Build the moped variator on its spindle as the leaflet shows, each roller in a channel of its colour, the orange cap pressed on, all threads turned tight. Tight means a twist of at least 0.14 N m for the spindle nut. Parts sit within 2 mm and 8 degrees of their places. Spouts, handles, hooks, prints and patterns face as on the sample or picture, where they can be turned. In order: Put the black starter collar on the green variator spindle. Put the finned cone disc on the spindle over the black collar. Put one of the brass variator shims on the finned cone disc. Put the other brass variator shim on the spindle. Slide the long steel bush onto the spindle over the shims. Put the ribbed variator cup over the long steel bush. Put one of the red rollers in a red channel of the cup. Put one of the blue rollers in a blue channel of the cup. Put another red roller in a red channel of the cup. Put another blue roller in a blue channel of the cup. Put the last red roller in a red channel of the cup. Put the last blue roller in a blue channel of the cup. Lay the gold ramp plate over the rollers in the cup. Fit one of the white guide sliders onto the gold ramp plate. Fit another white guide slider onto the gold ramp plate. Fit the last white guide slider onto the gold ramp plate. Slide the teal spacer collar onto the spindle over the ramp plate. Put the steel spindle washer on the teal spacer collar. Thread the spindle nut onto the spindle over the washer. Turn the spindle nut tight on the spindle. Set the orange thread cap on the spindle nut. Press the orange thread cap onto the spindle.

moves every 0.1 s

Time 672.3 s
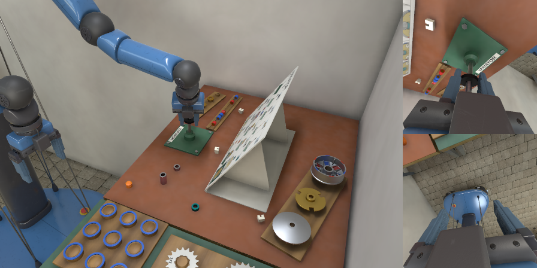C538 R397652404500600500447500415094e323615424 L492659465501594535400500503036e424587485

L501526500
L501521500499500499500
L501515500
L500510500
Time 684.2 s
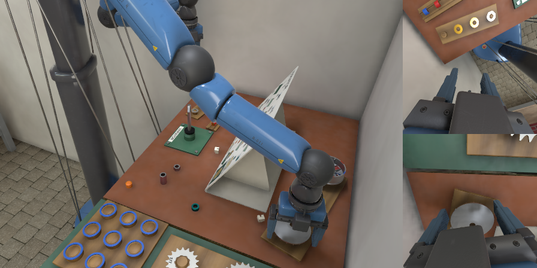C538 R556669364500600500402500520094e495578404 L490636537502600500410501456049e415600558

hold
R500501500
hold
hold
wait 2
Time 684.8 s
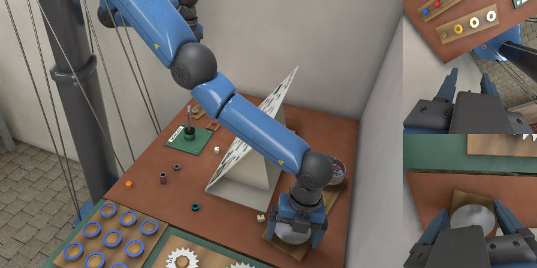C538 R556670364500600500402500520094e497576404 L490636537501600500410501456049e415600558

R499500500
hold
hold
hold
R500499501
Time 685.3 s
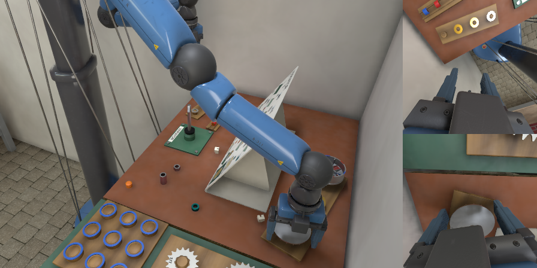C538 R556670364500600500402500520094e496576404 L490636537501600500410501456049e415600558

R500499503
R500500505
R501500506
R502499505
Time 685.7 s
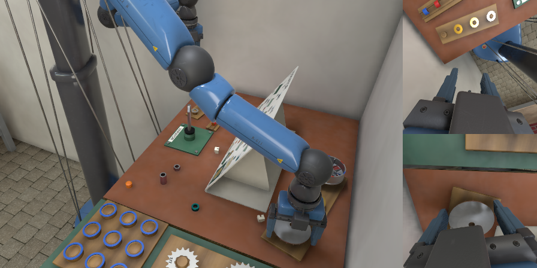C538 R556670366500600500402500520094e495578405 L490636537501600500410501456049e415600558

R501499505
R501500505
R501500504
hold
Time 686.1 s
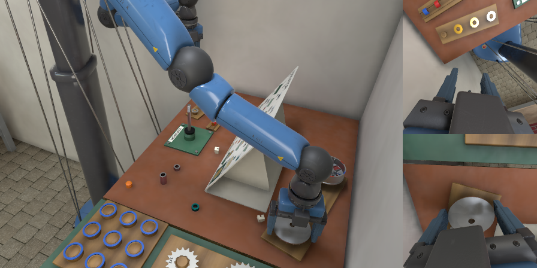C538 R557670367500600500402500520094e495579407 L490636537501600500410501456049e415600558

hold
R499500500500501499492
hold
R500499500500500500500
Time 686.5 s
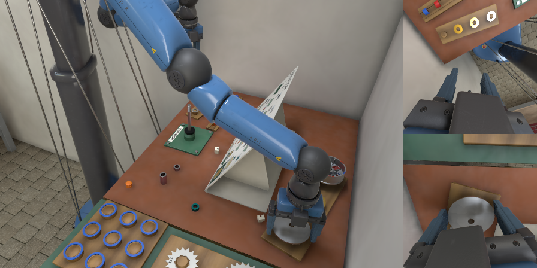C538 R557670367500600500402500521094e494580407 L490636537501600500410501456049e415600558

hold
hold
hold
hold
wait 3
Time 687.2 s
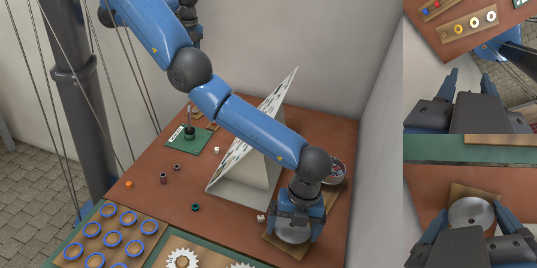C538 R557670367500600500402500520093e494580407 L490636537501600500410501456049e415600558

R499493500500500500490
R499485500
R498476500500498500500
R496470501500496500500
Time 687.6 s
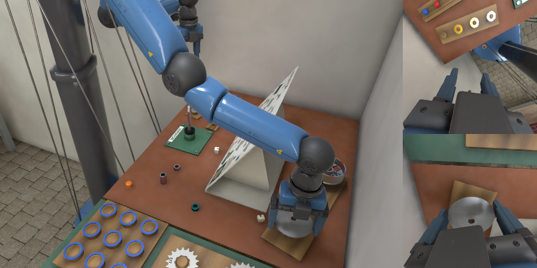C538 R556662367501600500402501518093e491584409 L490636537501600500410501456049e415600558

R491467502500492500500
R485466503500487499500
R482467503500484499500
R482468503500483500500
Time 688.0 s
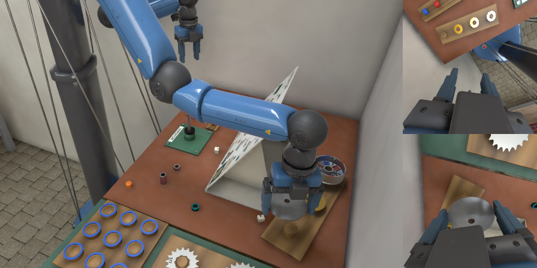C538 R550647368502600500400502498093e483591413 L490636537501600500410501456049e415600558

R482468502499483500500
R483470502499484499500
R487477502500487500500
R491484501500491500500
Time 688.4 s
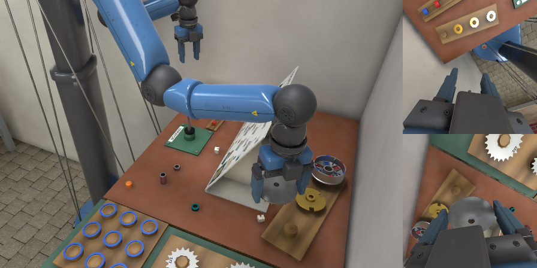C538 R544635369503600499403503477093e478594415 L490636537501600500410501456049e415600558

R496491500
R499497500
hold
R500500500
B498500500
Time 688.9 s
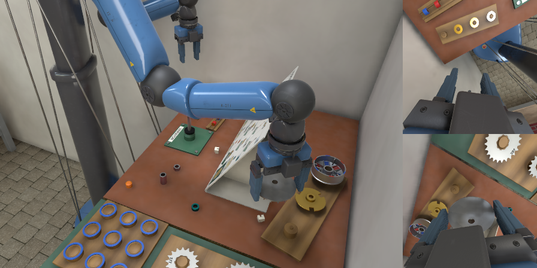C538 R543634369503600499403503475093e477594415 L490636537501600500410501456049e415600558

B491501500
B478503500
B463505501
B452506501
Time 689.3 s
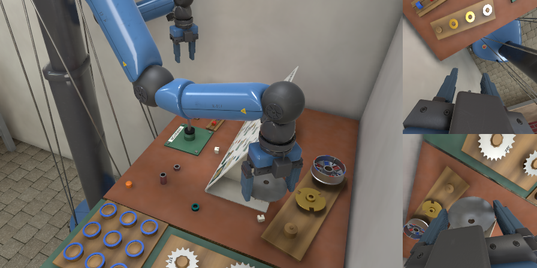C538 R536635371502600499403502475093e469594417 L483636539501600500410500456049e406600560

B446506501
B445506501
B450506501
B461505501
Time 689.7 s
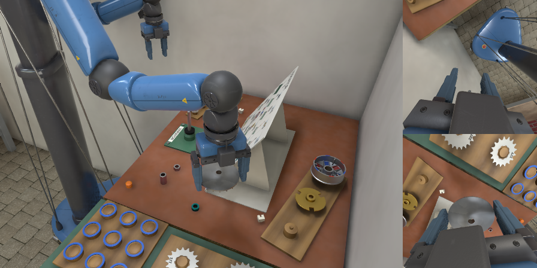C538 R509633376504600499403504474093e445594422 L455635544502600500411502455049e382600564

B475503501
B490501500
hold
hold
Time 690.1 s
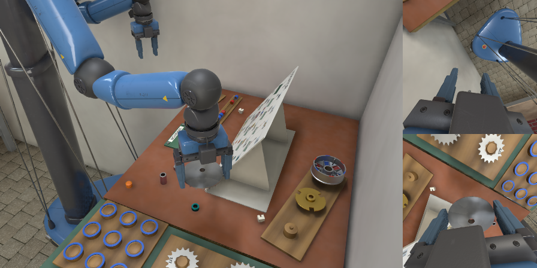C538 R504634378504600499403503474093e438594423 L450635545502600500411502455049e376600566

hold
hold
hold
hold
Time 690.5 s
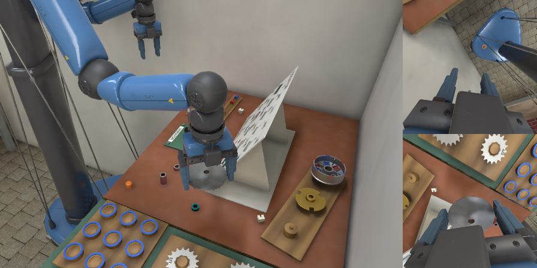C538 R505634377503600499403503474093e439594423 L451636545501600500411501455049e376600566

hold
hold
hold
R498500507500496500500
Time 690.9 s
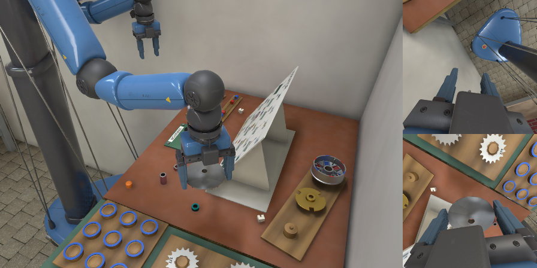C538 R504634377503600499403503474093e439594423 L450636545501600500411501455049e376600566

R493499516500492500500
R488499527499487499500
R486500534499484499500
R485501537499482499500
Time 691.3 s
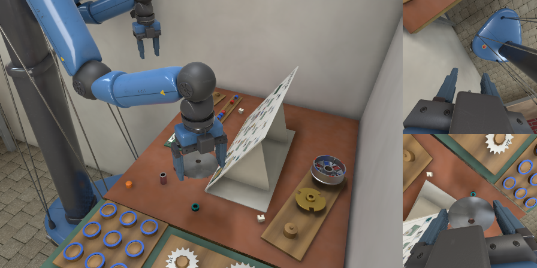C538 R500634388505600498410504457093e432599430 L450636545501600500411501455049e376600566

R486500537499482499500
R487501536499482500500
R487501535499482500500
R486501535499482499500
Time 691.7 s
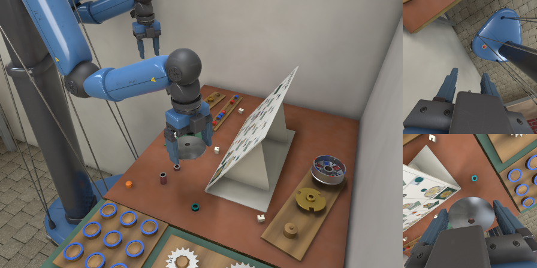C538 R494635404506600498426503433093e423603439 L451636545501600500411501455049e376600566

R486501536499482498500
R486500536499482499500
R486500536499483500500
R486501536499483500500
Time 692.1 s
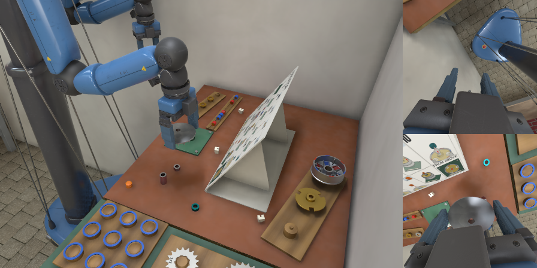C538 R488635420509600497446502416093e412606445 L450636545501600500411501455049e376600566

R486501535499483500500
R489501528500486500500
R492500519500490500500
R496500510500495500500
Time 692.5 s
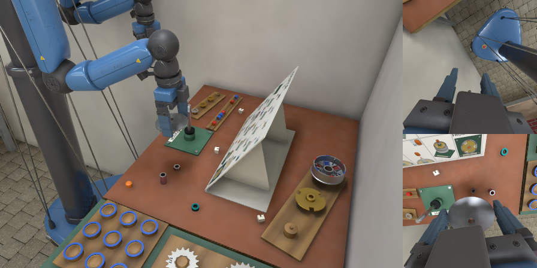C538 R483636433509600498466501406093e405606448 L450636545501600500411501455049e376600566

R499500503
hold
R500499499500500500500
R500500500
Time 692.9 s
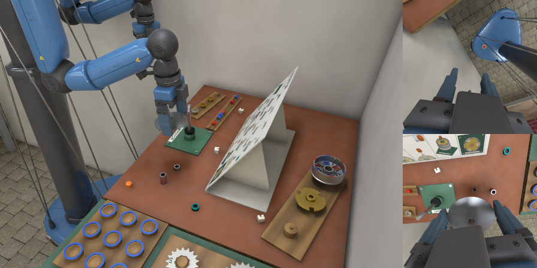C538 R483636434509600498467501406093e404606448 L450636545501600500411501455049e376600566

R500500501
R502500506
R504500512500500501500
R509501523501500501500
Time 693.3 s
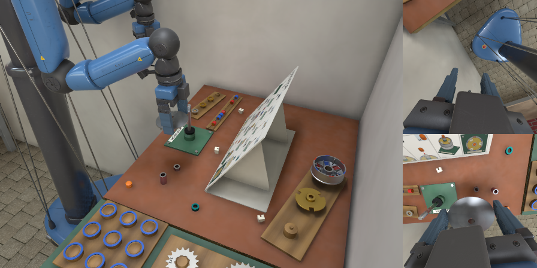C538 R484636436509600498467501406093e405606448 L450636545502600500411501455049e376600566

R513503533502500501500
R515503539502500502500
R515503541501500502500
R514503540501499502500
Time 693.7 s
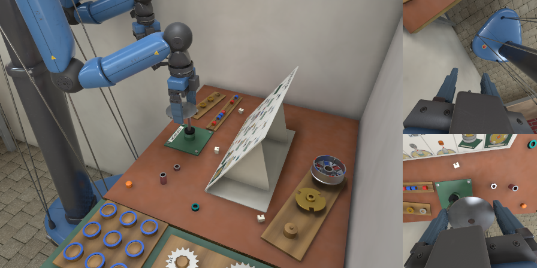C538 R490638453506600499467501406093e411606449 L450636545501600500411501455049e376600566

R513503537502499502500
R509501527502500502500
R505501516501500502500
R502503507500500502500
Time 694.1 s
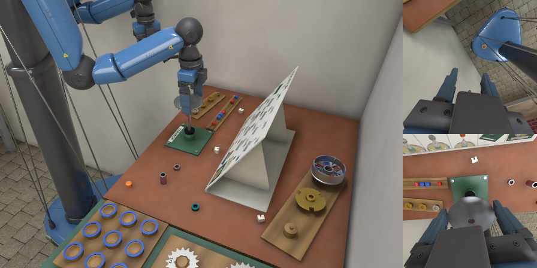C538 R495639465503600501467502405093e418605452 L450636545501600500411501455049e376600566

R501505501500500502500
R500506499500500502500
R500505500
R500503500
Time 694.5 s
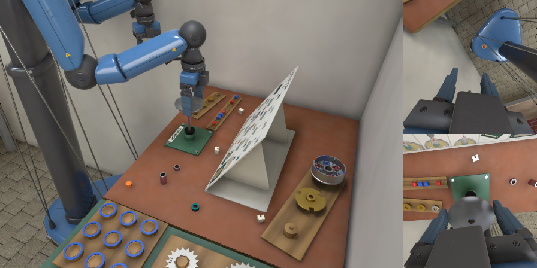C538 R495641465500600501467501406093e419605452 L450636545501600500411501455049e376600566

hold
hold
hold
R500506500
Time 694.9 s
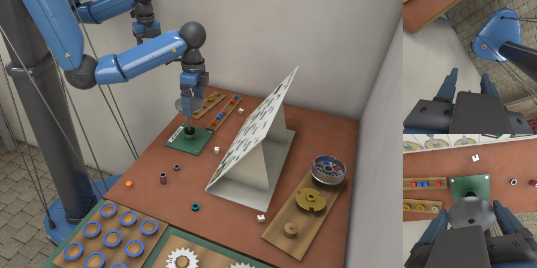C538 R495642465500600501467501406093e419605452 L450636545501600500411501455049e376600566

R500514500500500501500
R500522500501500502500
R500526500502500504500
R500525500503500509500
